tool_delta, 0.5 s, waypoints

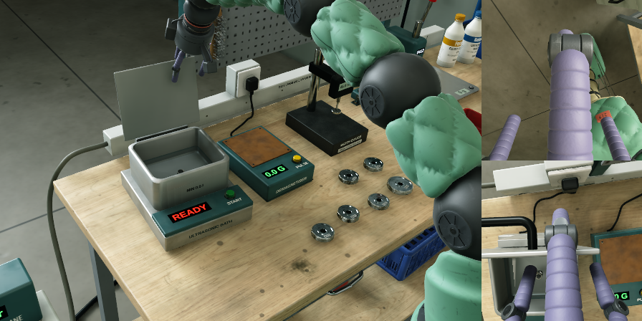R -103 577 1126, -22 91 34, 50 -20 84, 70. L -27 412 38, 0 100 0, -60 0 80, 102. Camera 874, 3 60 80, 100 -5 0

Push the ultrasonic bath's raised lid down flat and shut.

R499500502500500500500 L500501500
